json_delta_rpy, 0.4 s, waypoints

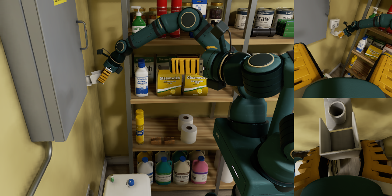R 711 -420 1084, 62 0 -79, -1 -100 0, 50. L 388 118 1359, 56 -83 -8, -82 -56 7, 87. Camera 515 687 1546, -3 -88 -47, -100 3 0

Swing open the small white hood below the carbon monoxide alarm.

{"right": {"position": {"x": -12.5, "y": 0.2, "z": -26.9}, "rotation": {"roll": -0.2, "pitch": -0.5, "yaw": -0.4}, "grip": 0.46}, "left": {"position": {"x": 0.1, "y": -0.1, "z": 0.0}}}
